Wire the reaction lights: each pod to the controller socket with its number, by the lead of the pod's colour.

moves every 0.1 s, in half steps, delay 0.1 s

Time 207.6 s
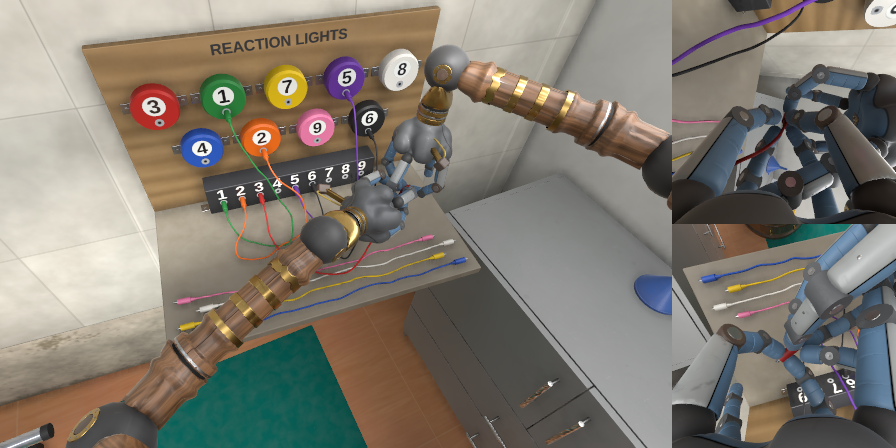C550 R546664417489598485421501561006t500488662i629500671m500514662r384500677e639601372 L541661410558534574460434563016t500517679i518500679m500482679r482500679e429654279

Lt500495500i495500500m500505500r505500500
Lt500495500i495500500m500505500r505500500
Lt500500499i494500499m500506499r506500499
Lt500496498i496500498m500505498r504500498
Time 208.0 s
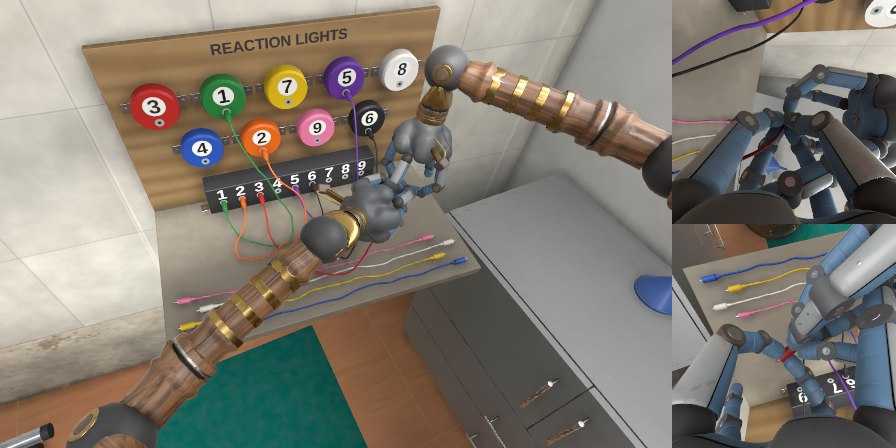C550 R546664417489598485421501561006t500488662i629500671m500514662r384500677e639601372 L541661410558534574460434563005t500511680i512500680m500488680r488500680e429654279

Lt500492496i491500495m500509495r509500495
Lt500489495i487500492m500513492r513499492
Lt500489495i485500492m500514492r514500492
Li486500492r514500492
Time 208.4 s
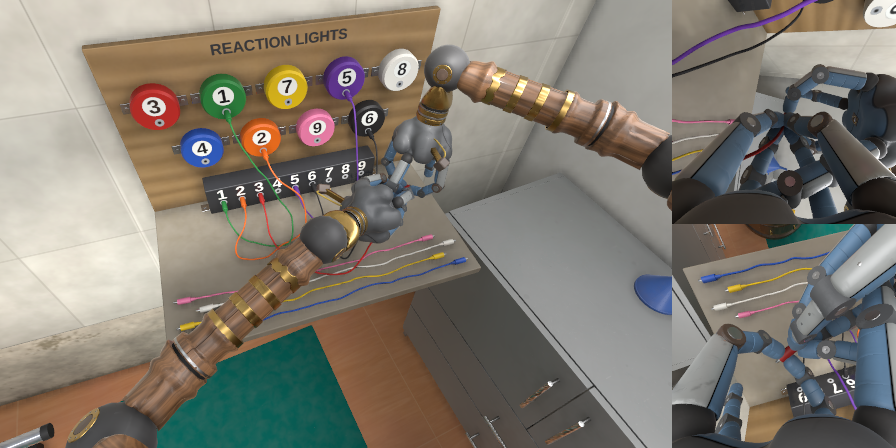C550 R546664417489598485421501561006t500488662i629500671m500514662r384500677e639601372 L541661410558534574460433563002t500510679i511500680m500489680r489500679e429654279

L501502497m500514492
L502502499t500490494
hold
hold
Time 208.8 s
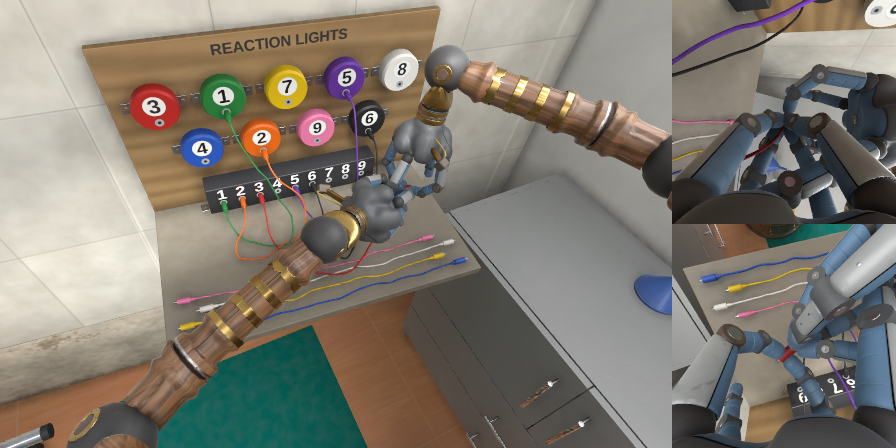C550 R546664417489598485421501561006t500488662i629500671m499514662r384500677e639601372 L541661410558534574460433563002t500510679i511500680m500489680r489500679e429655279

hold
Rt500504497m500494496
Rt500500501m500499500
Rt500499500m500501500
Rt500499499m500501499
Rt500498499m500502499
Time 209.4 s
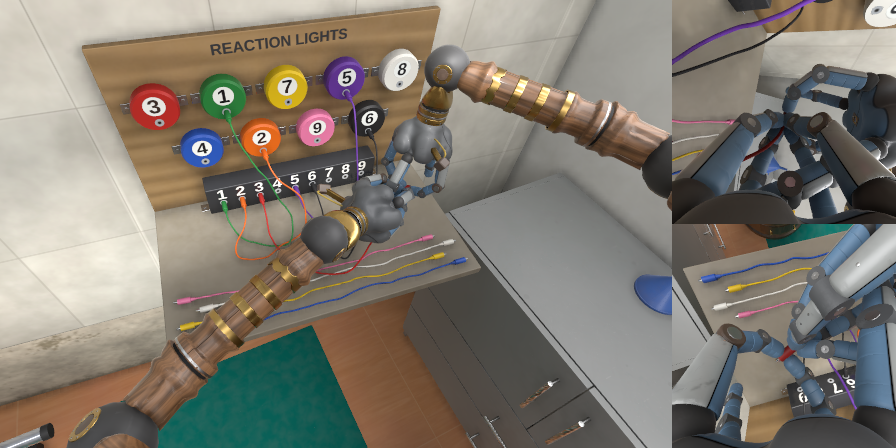C550 R546664417489598485421501561009t500486664i629500671m499515663r384500677e639601372 L541661410558534574460434563002t500510679i511500680m500489680r489500679e429654280

Rt500497499m500503499 Lt500492496i489500494m500511494r510500495
Rt500495500i507500495m500504500r487500493
Rr483500491
Rm501502501r481500489
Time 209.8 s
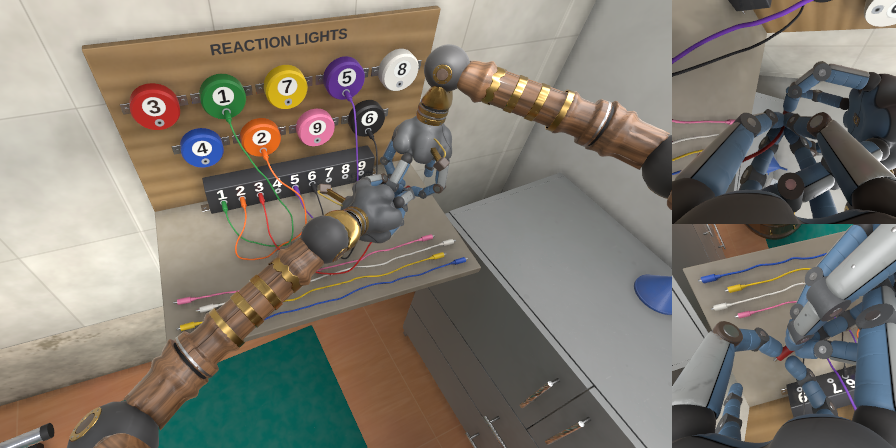C550 R546664417489598485421500561015t500483662i630500670m499517662r382500676e639601372 L541661410558534574460434563002t500510680i511500680m500489680r489500680e429654280

Ri506500495r484500489
R502498499i507500494
R506494506i508500493r493500494
R513482518i509500492r494500495
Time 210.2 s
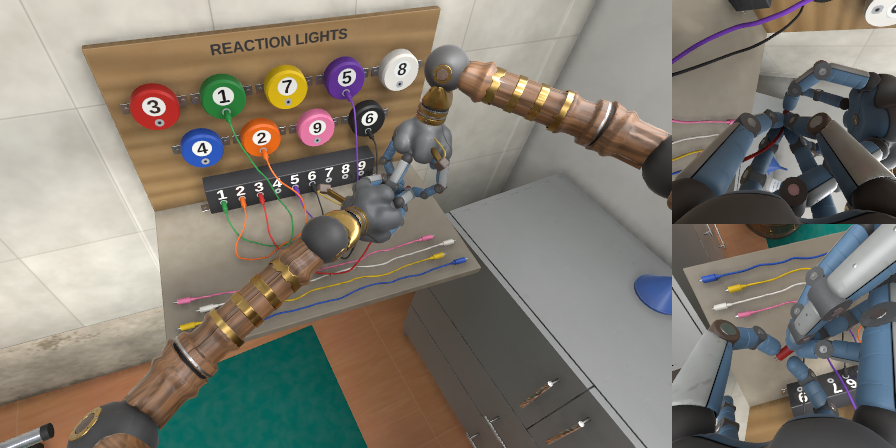C550 R546664417489598485421501561019t500480663i635500667m500519663r362500664e639601372 L541661410558534574460434563002t500510680i511500680m500489680r489500680e429654280

R524466532i506500495
R532448539r497500497
R538434540i505500496e521458499
R547436528502506496500i505500496 L488498495500498500500
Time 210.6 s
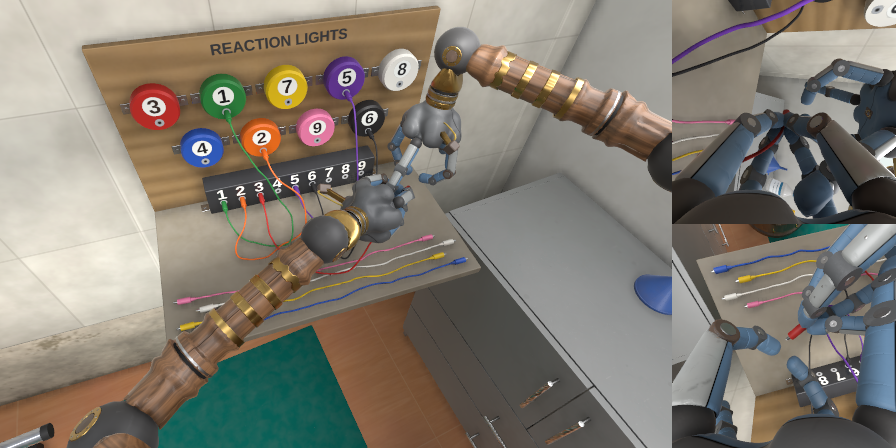C550 R551658423489598485421500561019t500480663i639500664m500519663r355500659e640597373 L541661410558534574460434563002t500510680i511500680m500489680r489500680e429654280

R560452506505514492500i505500496 L473494490498494501500
R571472486507522491500i504500496 L449488484495486503500
R582486470510528489500e593496461 L426482477493480504500
R588496459511532487500e597496456 L407478474494476506500m500512494r511500494e500516472
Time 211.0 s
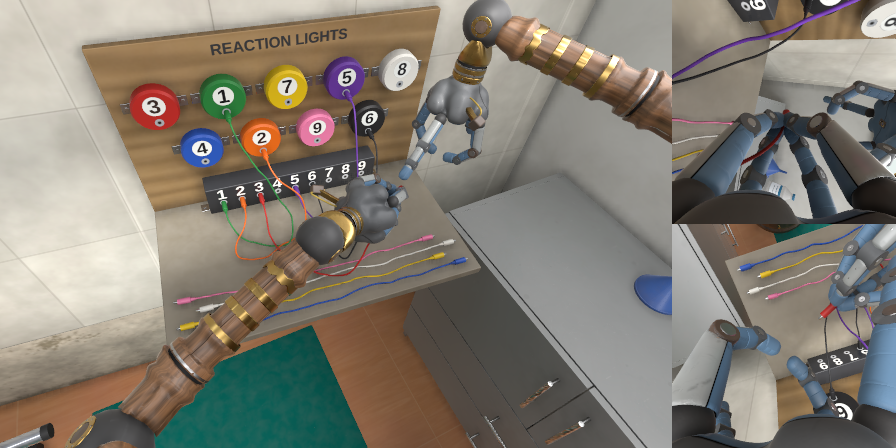C550 R562646427491599488426501567019t500480663i644500660m500519663r354500658e649590370 L537660409555536575458434562002t500510680i511500680m500489680r489500680e428656276

R587500458509532488500e592498452 L399476472494474506500t500491495i487500493m500513493r512500493e498518473
R575502465508528490500e580502455 L397478471493472504500t500490495i486500492m500515492r514500492e499516475
R555498474508520493500 L398478473495472503500t500490494m500515491e501512478
R532500483504512495500 L398478473498472504500e504512479
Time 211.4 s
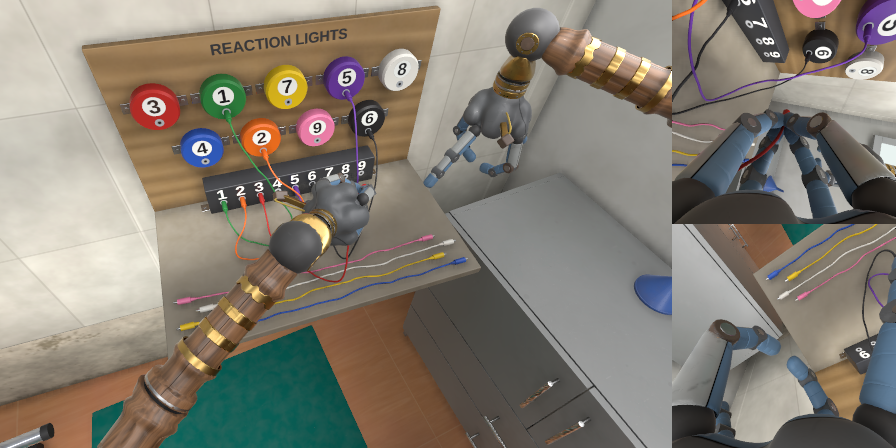C550 R582645420497600497444501583019t500480663i646500657m500519663r354500657e667588361 L517655404540541582449435557002t500510680i510500680m500489680r489500680e425660265

L398478473498472504500t500490494i485500491e504512479
R500500496 L398480473499472503500
L398480473502470503500
R498500497 L399478472504470502500
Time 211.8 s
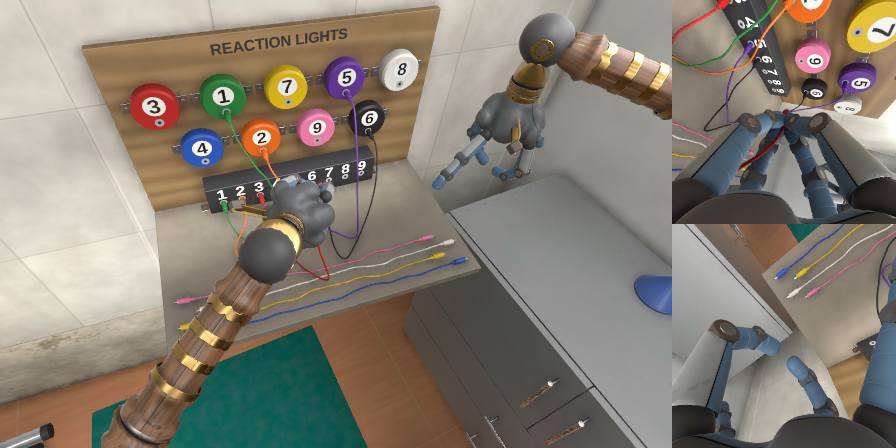C550 R588645417500600500450499587019t500480663i646500657m500519663r354500657e671588359 L492649398519543588439435545002t500510679i510500680m500489680r489500680e424663255

L399478472505472501500
L399480472508472502500
L399480472510472501500e520522479
L399480472510474501500e523524480
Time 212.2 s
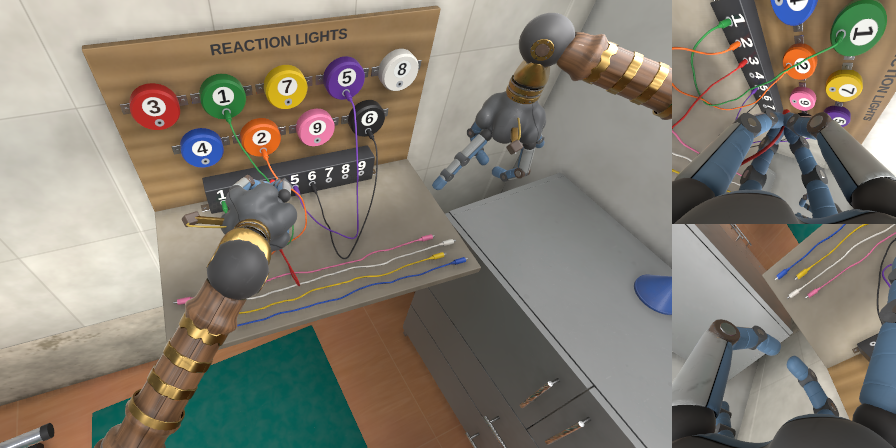C550 R588645417500600500450500587019t500480663i646500657m500519663r354500657e671588359 L469644392499539592432432528002t500510679i510500680m500489680r489500680e425667245

L399480472512474500500
L399482472514474501500
L399482472514476501500
L404482480517478501500
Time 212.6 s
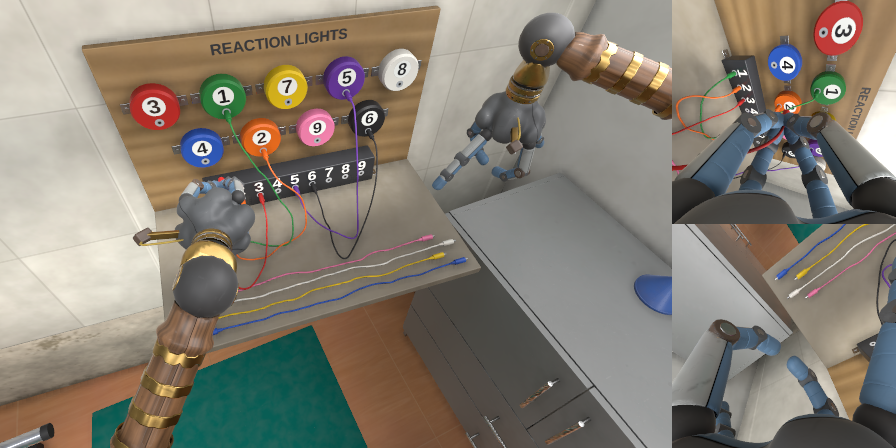C550 R588645417500600500450500587019t500480663i646500657m500519663r354500657e671588359 L447639387481531593428431508002t500510679i510500680m500489680r489500680e430672235

L414486496517480501500
L430492523518486503500
L448496554519492505500
L461502575520498507500
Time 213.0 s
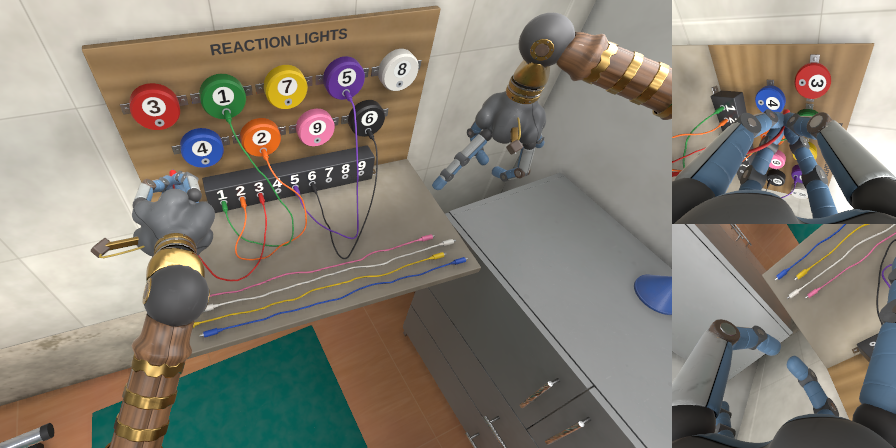C550 R588645417500600500450500587019t500480663i646500657m500519663r354500657e671588359 L428635387468519593429431490002t500510679i510500680m500489680r489500680e433675231

L466504583520500507500
L469504581518500508500
L476504573515500505500
L480502556511500503500
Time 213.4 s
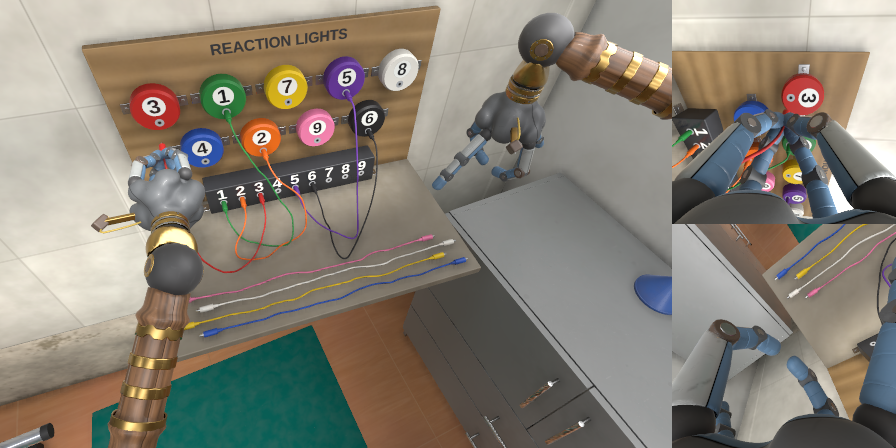C550 R588645417500600500450500587019t500480663i646500657m500519663r354500657e671588359 L420635405467505594432429480002t500510679i510500680m500489680r489500680e433673242

L486500539
L493500523
hold
L498502501
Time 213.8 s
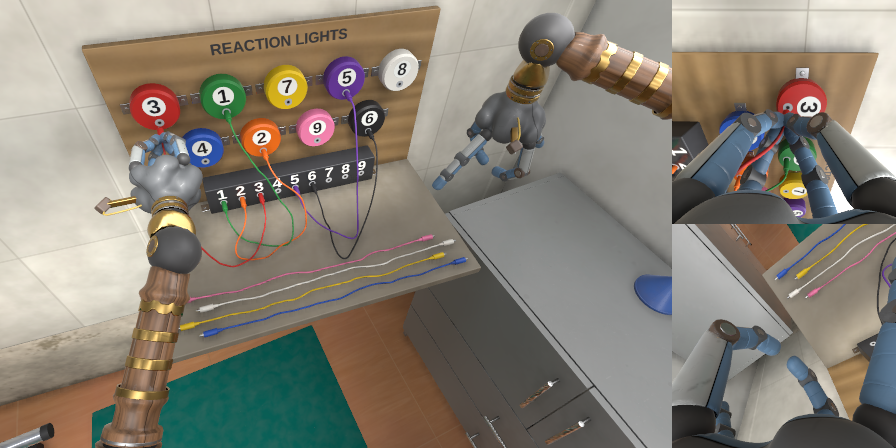C550 R588645417500600500450500587019t500480663i646500657m500519663r354500657e671588359 L417635415467500594433430477002t500510679i510500680m500489680r489500680e433671250

hold
hold
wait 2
L497500499501500502500
L495498503
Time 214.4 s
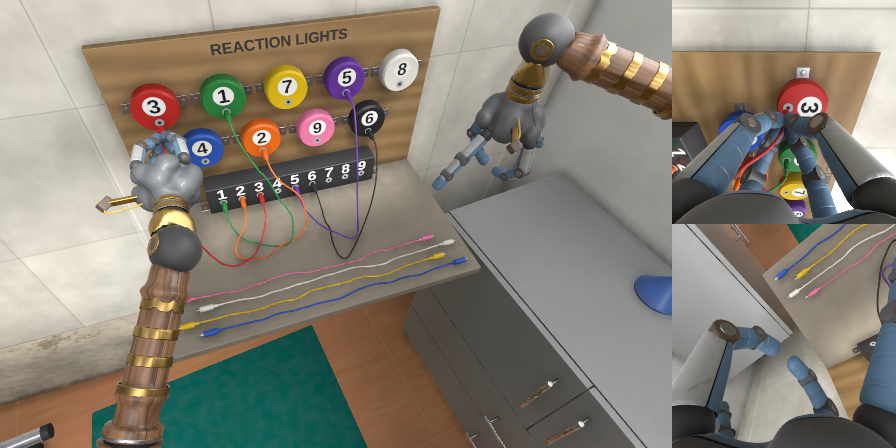C550 R588645417500600500450500587019t500480663i646500657m500519663r354500657e671588359 L416635416467500594433429476002t500510679i510500680m500489680r489500680e433671250

L494498506
L495500508
L495500508
L496496505
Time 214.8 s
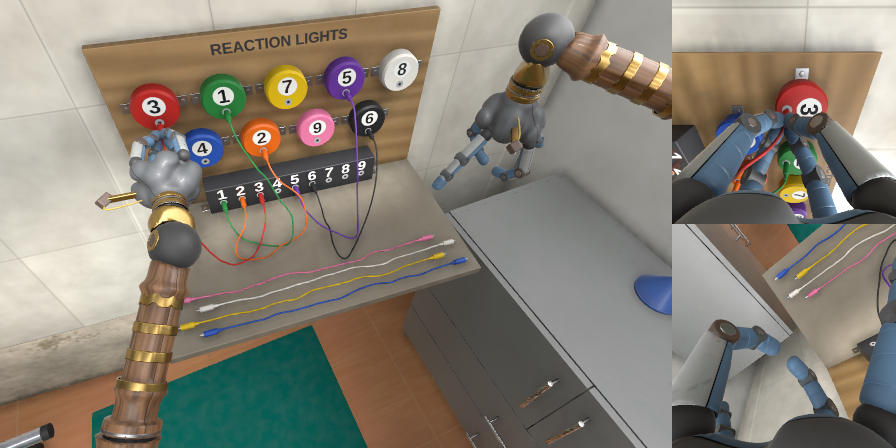C550 R588645417500600500450500587019t500480663i646500657m500519663r354500657e671588359 L416634418467500594434429476002t500510679i510500680m500489680r489500680e432670251

L497494502
L496494505
L493494509
L494498513
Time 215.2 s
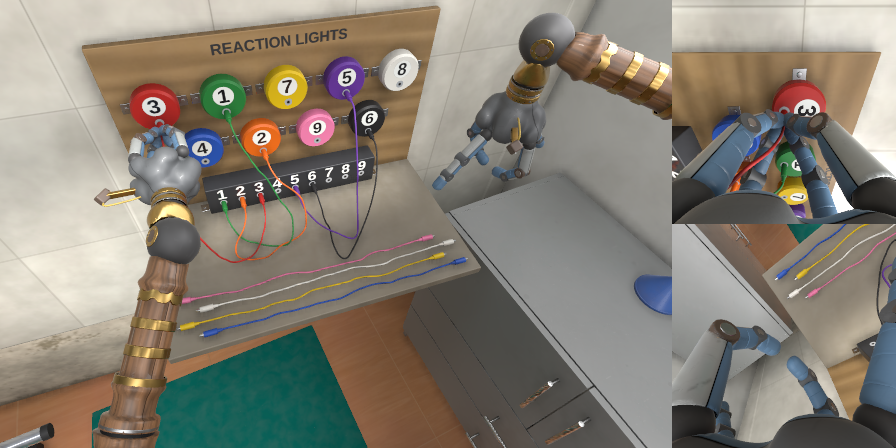C550 R588645417500600500450500587019t500480663i646500657m500519663r354500657e671588359 L415633419467500594434429476002t500510679i510500680m500489680r489500680e431669253

L490502515
L491502512
L492502510
hold
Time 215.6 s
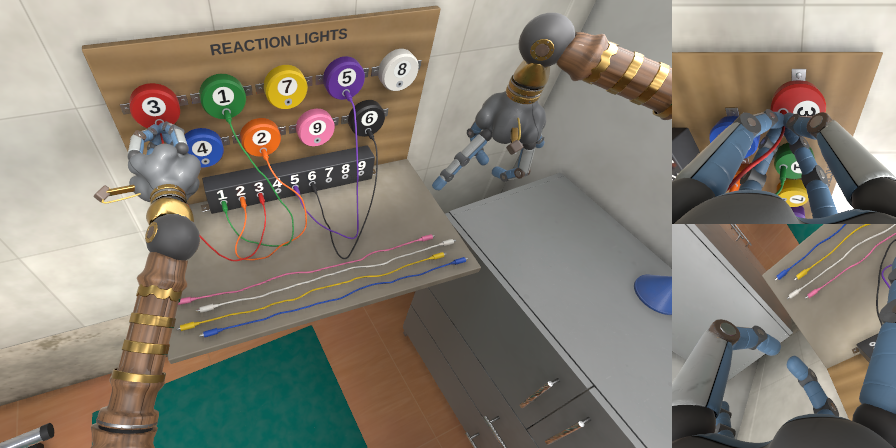C550 R588645417500600500450500587019t500480663i646500657m500519663r354500657e671588359 L415632420467500594434429476001t500510679i510500680m500489680r489500679e430668254

hold
hold
L494502506t500492495i488500493m500513493r512500493
L495500503t500501497i498500496m500503496r502500496
L496500500t500512501i509500499m500492499r491500499
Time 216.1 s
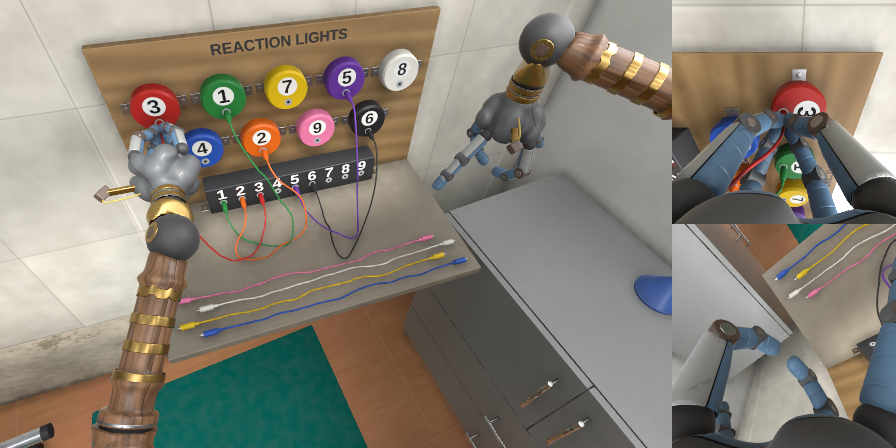C550 R588645417500600500450500587019t500480663i646500657m500519663r354500657e671588359 L415633420467500594434429476002t500510679i511500679m500489680r489500679e430668254

L498500497t500514501i513500500m500487500r487500500
L500500493t500512501i514500501m500486501r486500501
L500500488t500500499i504500501m500496501r497500501
L500500484t500502499i504500500m500496500r496500500
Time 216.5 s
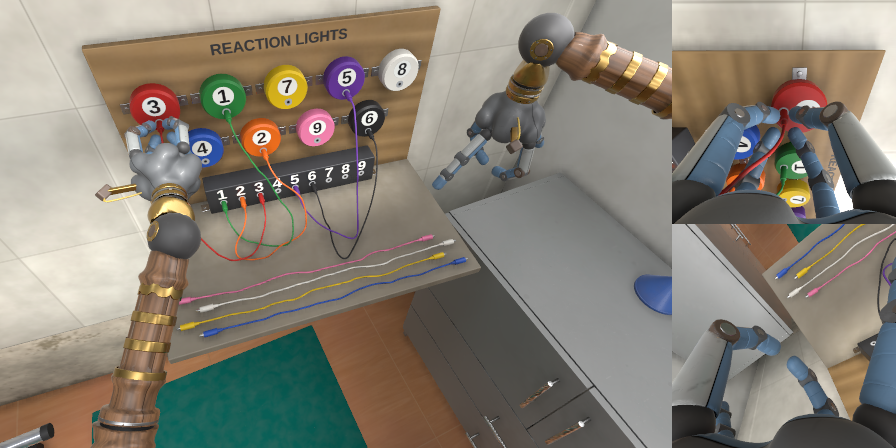C550 R588646418500600500450500587019t500480663i646500657m500519663r354500657e671588359 L415633420467500594434429476027t500524679i523500678m500477679r477500678e431669254

L504500479t500507499i508500500m500492500r493500500
L510502466t500514500i514500500m500486500r486500500
L515502451t500512500m500488500
L521502434r492500500
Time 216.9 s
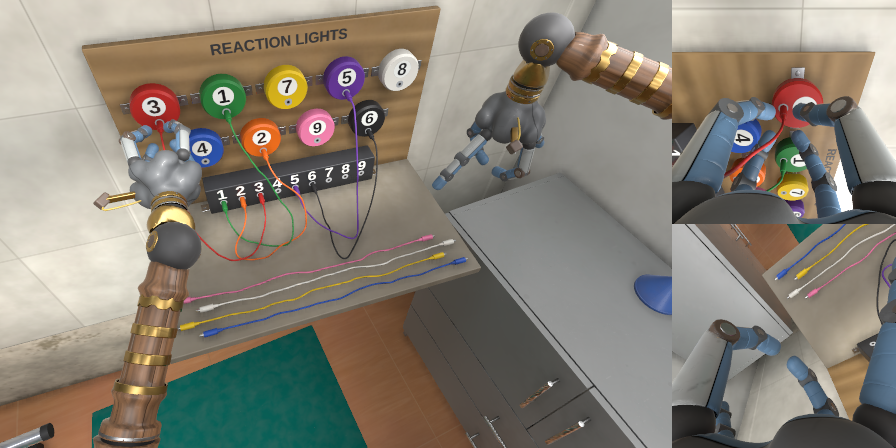C550 R588645417500600500450500587019t500480663i646500657m500519663r354500657e671588359 L416633416467500594434429476040t500530678i529500678m500471678r471500678e432671250

L527502421500500500500
L528500411497500499500r498500500
L526498407495500499500i501500500
L519494410487500494500
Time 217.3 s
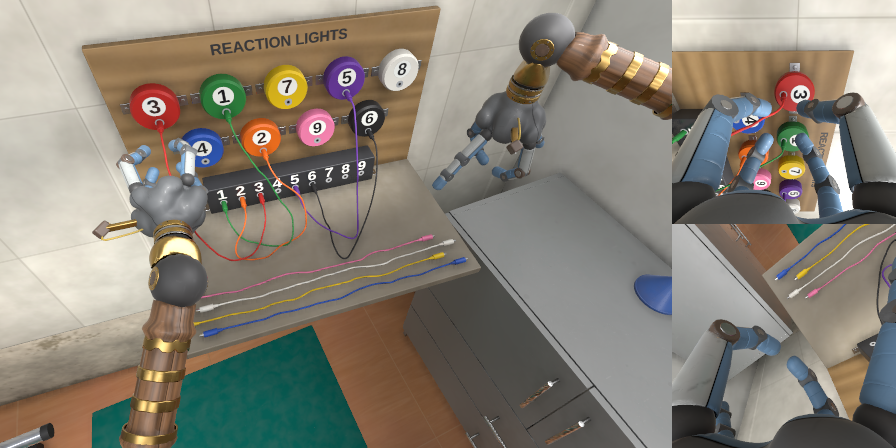C550 R588645417500600500450500587019t500480663i646500657m500519663r354500657e671588359 L423632397466501594434429477054t500537678i537500679m500463679r463500678e438677237

L510488415478500490500e476488475
L505486423471500490500
L503486431471500490500
L501490451477502493500
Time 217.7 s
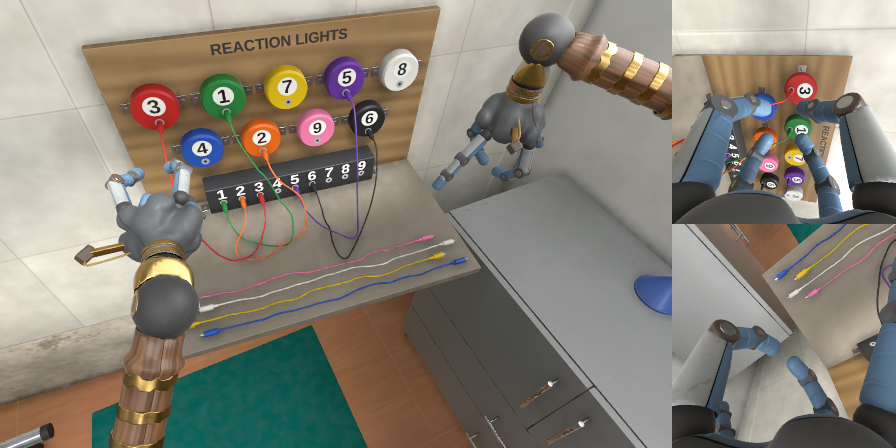C550 R588645417500600500450500587019t500480663i646500657m500519663r354500657e671588359 L426630379466518592429430488055t500537678i537500679m500463679r463500678e435676227

L499496470486502497500
L499500487492500498500
hold
hold
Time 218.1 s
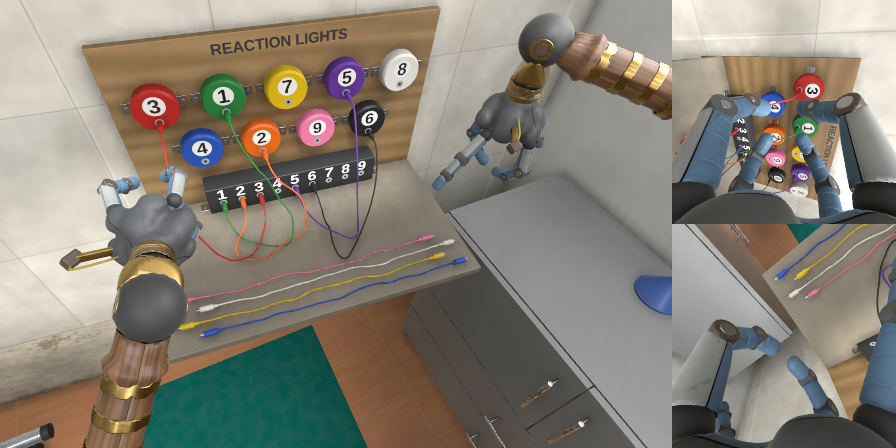C550 R588645417500600500450500587019t500480663i646500657m500519663r354500657e671588359 L426629374467527590427432494055t500537678i537500679m500463679r463500678e428672226

hold
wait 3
L495502496
hold
hold
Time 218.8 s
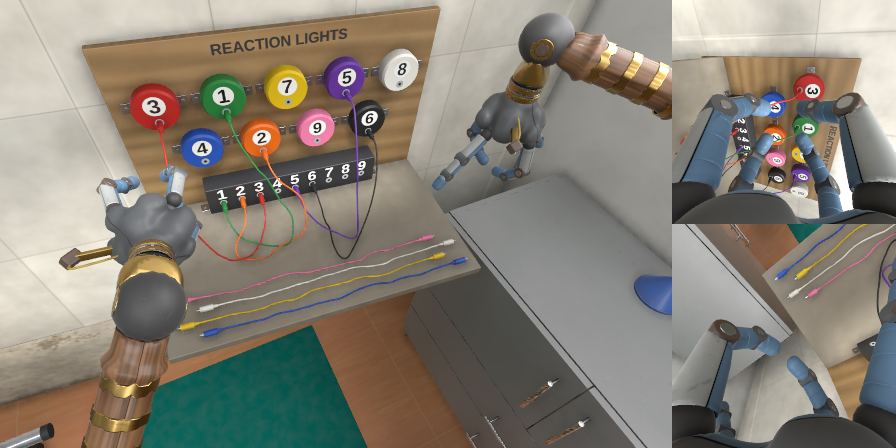C550 R588645417500600500450500587019t500480663i646500657m500519663r354500657e671588359 L426629374467528590427432495055t500537678i537500679m500463679r463500678e428671226

hold
Lt500504502i506500502m500496502r494500502
Lt500521506i522500505m500479506r477500506
Lt500542506i573500500m500453506r427500500
Lt500560500i583500490m500439500r417500489
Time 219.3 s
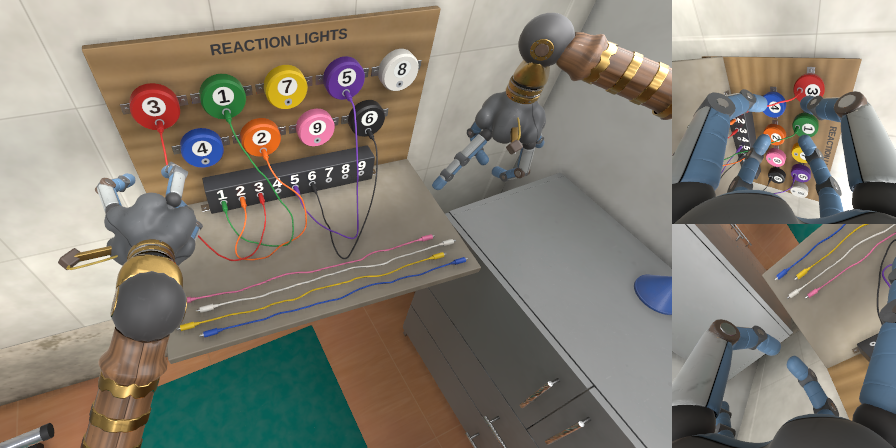C550 R588645417500600500450500587019t500480663i646500657m500519663r354500657e671588359 L426629374467528590427432495080t500550683i551500683m500451683r448500683e428671226

Lt500548495i577500475m500448494r427500478
Lt500529494i537500482r456500477
Lt500514496i516500490r477500485
Li511500492r488500491
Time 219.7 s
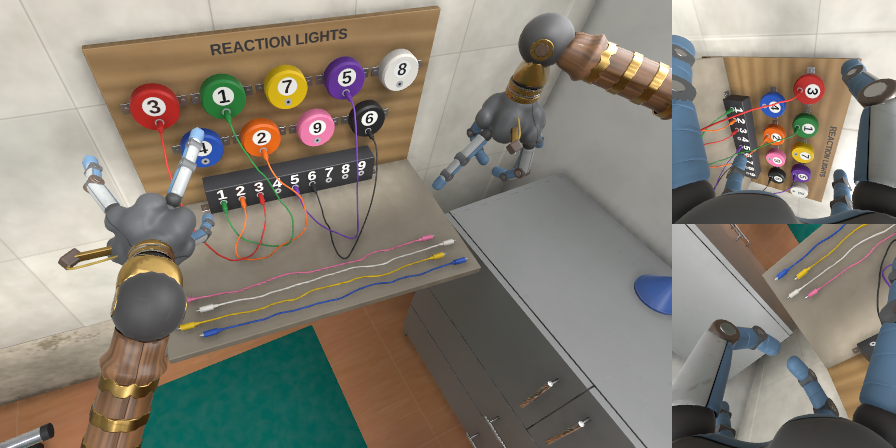C550 R588645417500600500450500587019t500480663i646500657m500519663r354500657e671588359 L426629374467528590427432495195t500607680i636500665m500393680r362500664e428671226

Lt500502499i509500493
Lt500498500
Rt500496503i498500502m500504503r502500502 Li502500498
Rt500477514i490500508m500524514r510500508 Li502500498
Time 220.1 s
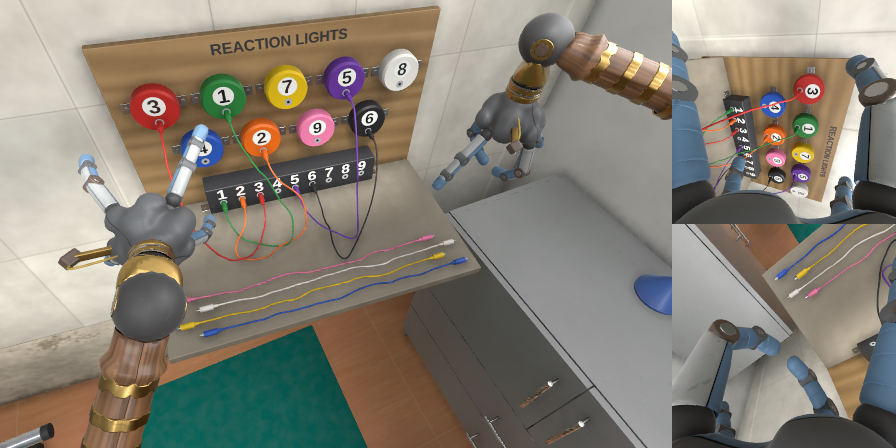C550 R588645417500600500450500587019t500480663i646500657m500519663r354500657e671588359 L426629374467528590427432495196t500610679i644500659m500391679r355500658e428671226

Rt500448520i477500515m500554520r522500515
Rt500431514i470500518m500574514r530500518 Li503500497
Rt500440502i474500513m500567501r526500513
Rt500460495m500541495r516500507
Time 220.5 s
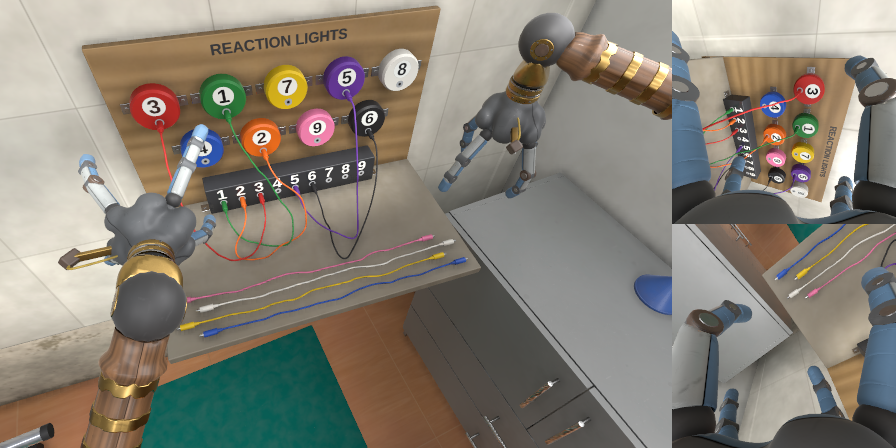C550 R588645417500600500450500587144t500418684i621500674m500582684r379500674e671588359 L426629374467528590427432495196t500609679i644500660m500391679r355500659e428671226

Ri493500503
Rt500493498
hold
hold
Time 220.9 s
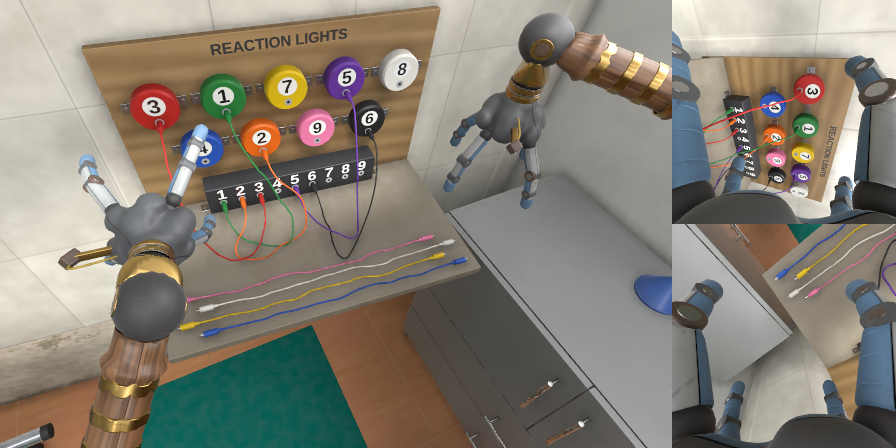C550 R588645417500600500450500587195t500390679i610500679m500609679r390500678e671588359 L426629374467528590427432495196t500609679i643500660m500391679r355500659e428671226

R492500495501496502500t500509500i494500500m500495500r507500501 L498506497500500496500t500494500i503500498m500505500
R486500492500490504500t500513500i488500500m500489500r512500500 L500508496498502489500t500489500m500511500
R478500487501482506500t500512500i488500500m500489500r512500500 L501510495495504480500t500488500m500512500
R470500485503476510500t500508500i489500500m500489500r511500500 L500514493493504472500t500491500m500511500
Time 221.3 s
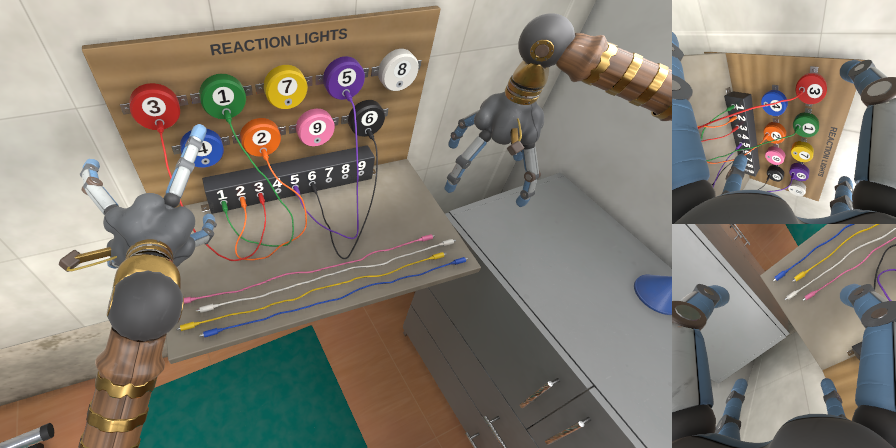C550 R586645417497600500445498584180t500401679i601500679m500601679r399500679e671589359 L426630374470530590423436496182t500601679i645500658m500399679r355500659e428671226

R465500484504472511500t500505500i489500500m500489500r512500500 L502516492491504466500t500494500m500511500
R464500482506470510500t500504500i489500500m500489500r512500500 L502516492490504464500t500496500m500511500
R463500480506468510500t500505500i489500500m500489500r511500500e515520486 L503518493488504465500t500495500m500511500
R463500480506468510500t500507500i489500500m500489500r512500500e515520486 L503518493489504467500t500493500m500511500
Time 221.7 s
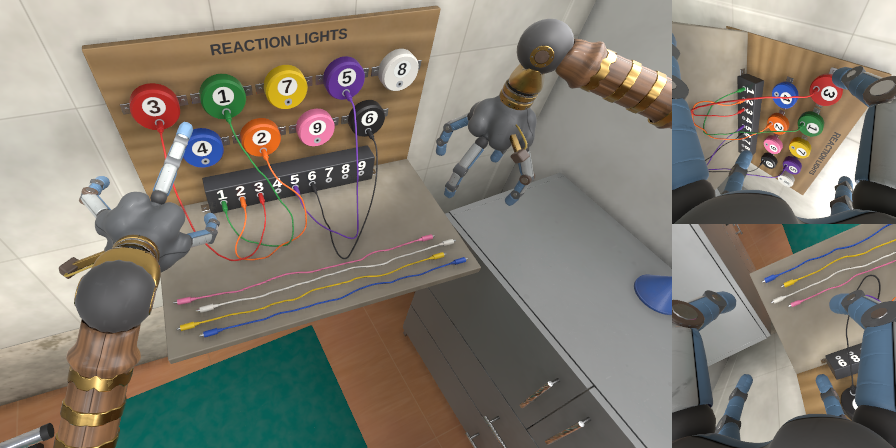C550 R579645414490599503429491570159t500408679i587500679m500588679r414500679e671592359 L427633373482543589410457502160t500592679i646500657m500413679r355500659e425669228

R465500481506470510500t500508500i489500500m500489500r512500500e515524486 L502516492489504467500t500492500m500511500
R464500482507470512500t500508500i488500500m500489500r512500500e515526486 L502518492487504466500t500492500m500511500
R464500482509470511500t500508500i488500500m500489500r512500500e517522485 L502516492487504466500t500492500m500511500
R464500482509470511500t500509500i488500500m500489500r512500500 L501516495487502466500t500492500m500512500
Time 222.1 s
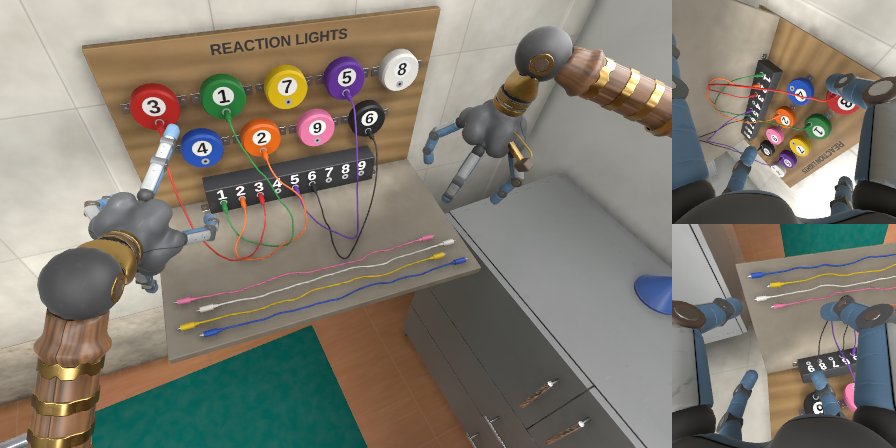C550 R571645410481598505416481550136t500418679i573500679m500574679r428500679e671595358 L429637372496553584402482507137t500582679i646500657m500426679r355500659e423667230

R463500480509470511500t500509500i488500500m500488500r512500500 L500516493487502466500t500492500m500512500
R464500482511470510500t500509500i488500500m500488500r512500500 L503518493485502467500t500492500m500512500
R464500482512470509500t500511500i488500500m500488500r512500500 L502518492485502467500t500492500m500512500
R465500481512472509500t500512500i488500500m500487500r512500500 L500516493485500467500t500489500m500513500
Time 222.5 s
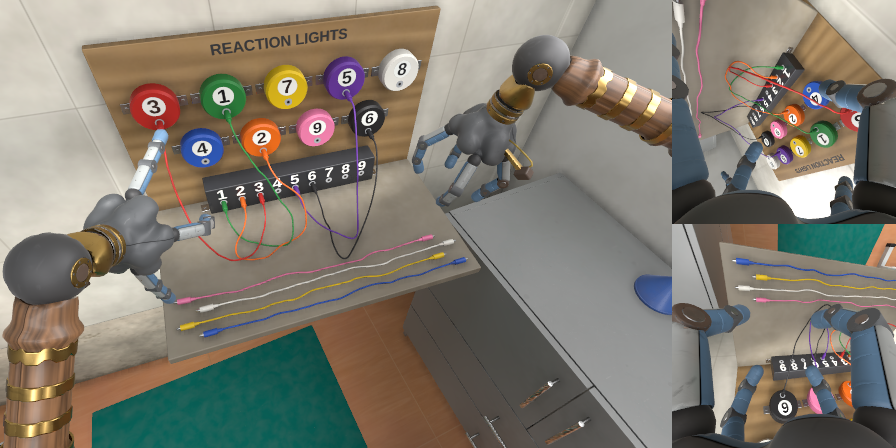C550 R563645407472596507408471527111t500430679i559500679m500560679r442500679e671599358 L431641371512561578401509509113t500572679i646500657m500440679r355500659e420665233

R464502479513472511500t500512500i487500500m500487500r512500500 L501516495485500467500t500488500m500513499
R463502480513470511500t500512500i487500500m500487500r512500500 L503518493485502467500t500488500m500513494
R464500482513470511500t500512500i487500500m500487500r512500500e514520485 L500518493483502468500t500487500m500513489
R464500482514472508500t500513500i494500500m500494500r506500500e512520486 L503518493483500468500t500487500m500511487
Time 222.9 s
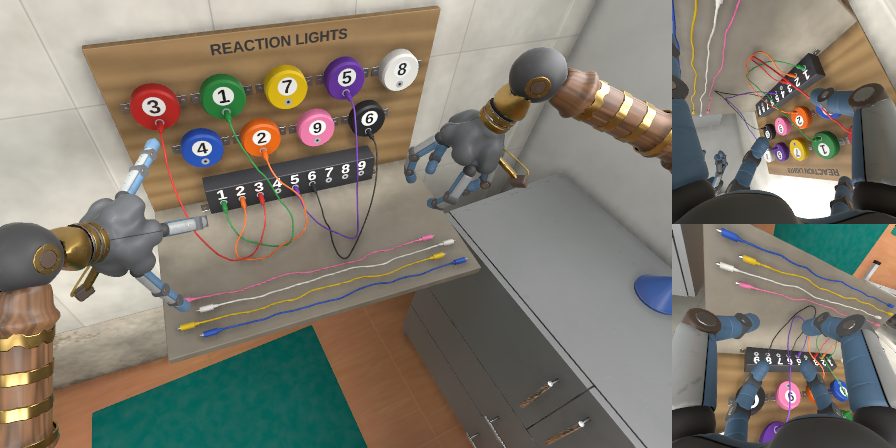C550 R555645403463593509407463503080t500445679i544500679m500545679r456500679e670604357 L432644369529565571406535506082t500558679i646500657m500456676r355500659e419663236

R464500482515472510500t500513500i495500500m500494500r505500500e511528484 L503518493483500468500t500487495m500511489
R463502480515472510500t500506499i498500499m500497499r502500499 L500520493482500469500t500487489m500504494
R465502481517474509500t500503498i492500497m500491497r508500497 L500518496481498472500t500489488m500504498
R464500482517474509500t500502500i499500500m500499500r501500500 L500518496480494477500t500489489m500504500
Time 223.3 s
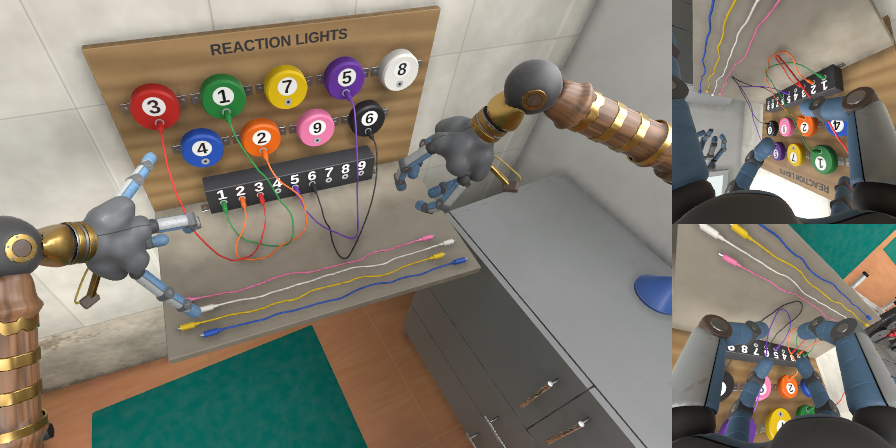C550 R547645400455589511412458479060t500458679i538500679m500538679r463500679e669607357 L433648368544565562417556499053t500540671i646500657m500468663r355500659e418662238

R464500482517474509500t500501500i498500500m500498499r502500500 L497518495476488484500t500492497m500502499r499500499
R463500480520472509500t500505499i494500498m500493498r506500498 L495518496475482489500t500500502i496500504m500505497r501500501
R464502479520474509500t500511496i485500494m500485494r514500494 L495518496474480492500t500503501i501500500m500501500r499500499
R464500482518474508500t500511496i485500494m500485494r515500494 L494518494474478495500t500500497
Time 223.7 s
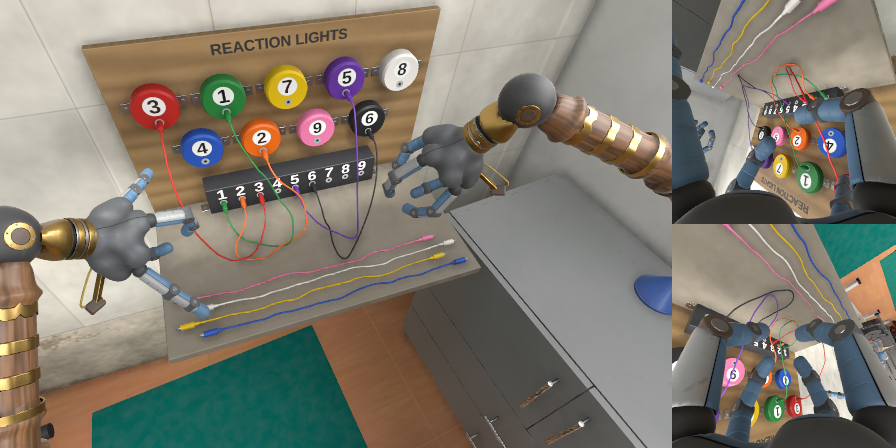C550 R539645397448585512420457458053t500460678i534500678m500534678r466500678e668612356 L433651368546569555425564483042t500532666i646500658m500471662r356500659e416660241

R464500482520474507500t500498502i508500503m500509503r492500503e511518487 L493516497474478495500t500497496i501500499
R464502482521476508500t500494504e511520484 L493518497475476496500t500496497
R464502482521476508500 L495518496475476496500t500497499
R464500479521476508500 L495518496476476498500t500498500i502500498r498500498
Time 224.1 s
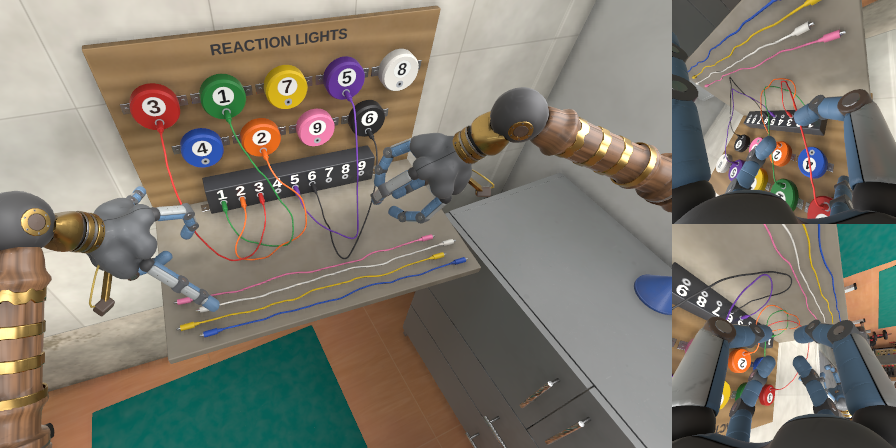C550 R530645393440579514434462435051t500464678i534500678m500534678r466500678e666615356 L432656367540579547434560455040t500531663i644500659m500471663r356500659e414657244

R464500482523476507500 L493518497476476498500e486476527
R464502482523478507500 L493518497476474498500r497500497
R463502480523478507500 L493518497477474500500
R463502480523478507500 L495518496478474499500
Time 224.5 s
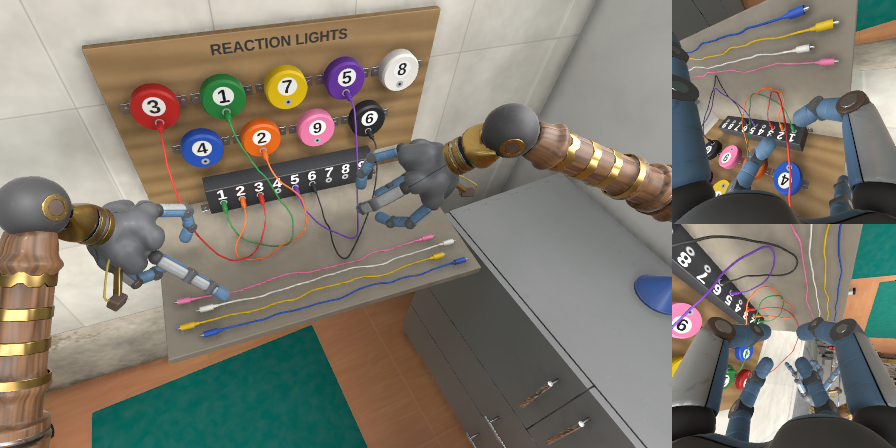C550 R524645391434574516447470420055t500463679i537500679m500537679r463500679e664619355 L431659366534585540445552435039t500529663i644500659m500471663r356500660e412653248

R463502480525478506500 L495516496478472499500e484472524
R463502480526478508500 L493518497479472501500e470458520
R464502482526480508500 L492518495480472502500e467452519
R464500482525480506500 L495518496480472502500e474454523
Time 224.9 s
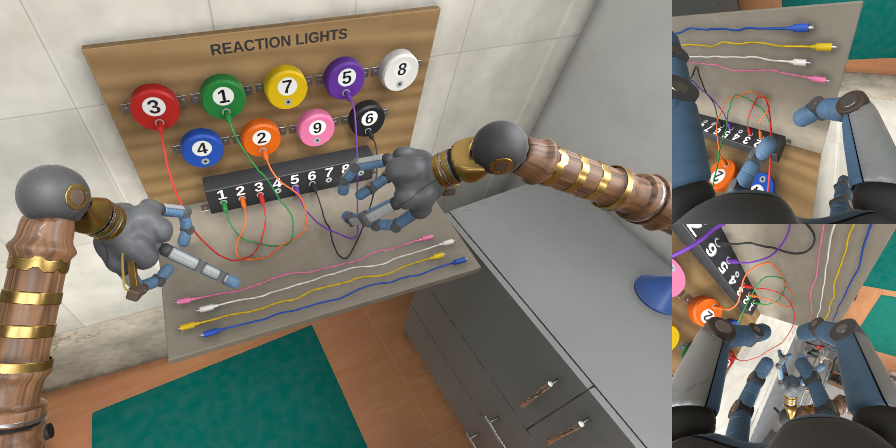C550 R514645387427566517465486407055t500463679i537500679m500537679r463500679e662623355 L429664366525592530463538415039t500529663i644500659m500471663r356500660e408648250

R465500481526480505500 L495518496480472502500e482462529
R464502479527482507500 L495518496480472502500e484462533
R463502480527482507500 L495518496481472504500e482456532
R463502480527482507500 L493516497482470506500e479450531
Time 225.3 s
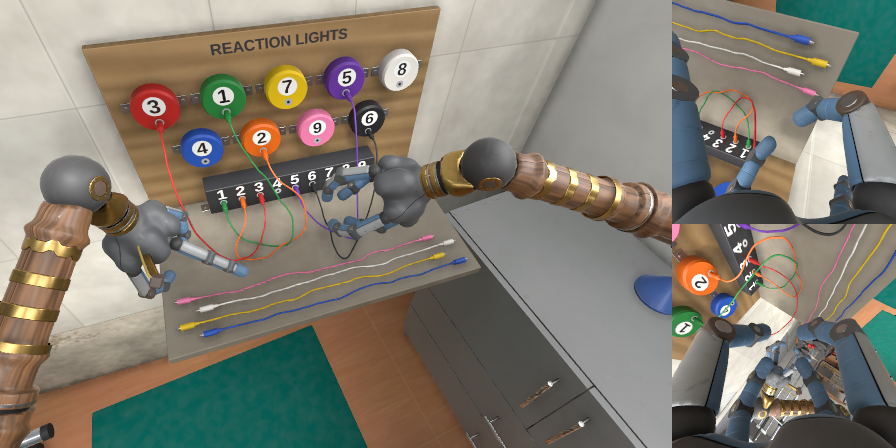C550 R508644384422560519478502402055t500463679i537500679m500537679r463500679e659626356 L428667365518596522480525405039t500529663i644500659m500471663r356500660e403641253

R464504482527482507500 L493518497482470506500e479448531
R464502482529484506500 L493518497485470506500e483448534
R464502482529484506500 L493518497485470506500e486450536
R463502480529484506500 L495520496485470506500e496464540
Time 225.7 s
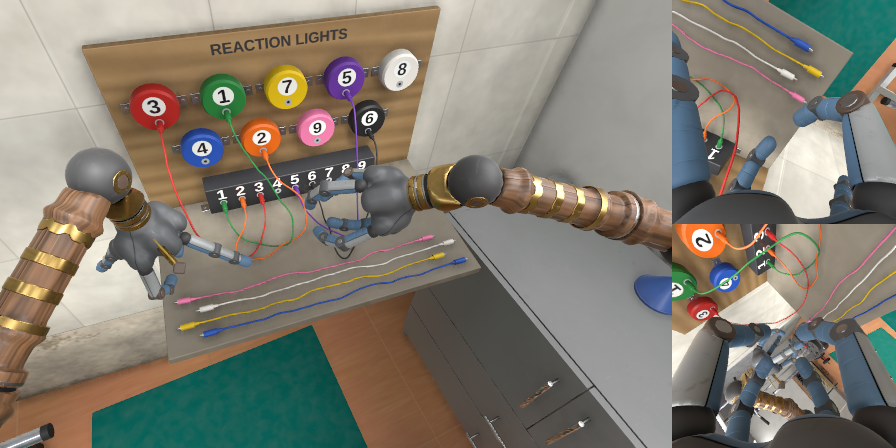C550 R499644380417551520492525403055t500463679i537500679m500537679r463500679e656628356 L427672365509599511505511401039t500529663i644500659m500471663r356500660e399631256

R463502480529486506500 L495520496486472508500e498466540
R463502480529486506500 L495524496489474509500e497462539
R463500480529486506500 L496532498491480505500e502476534
R464502482531488505500 L498540497495488503500
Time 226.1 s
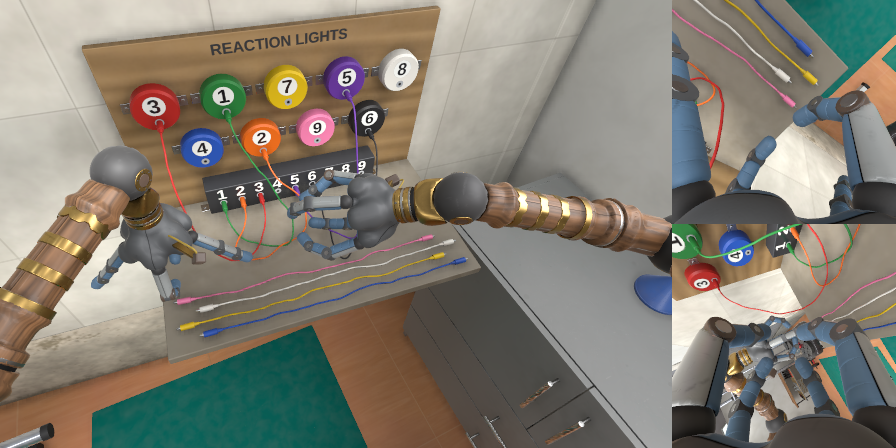C550 R491644377412543521502546411055t500463679i537500679m500537679r463500679e652631356 L426676364501600502525502403039t500529663i644500659m500471663r356500660e397623261

R464502482529490506500 L498548497
R466502483526490505500 L499552498
R477502486521492504500 L499550498
R488502491513496502500 L499546498
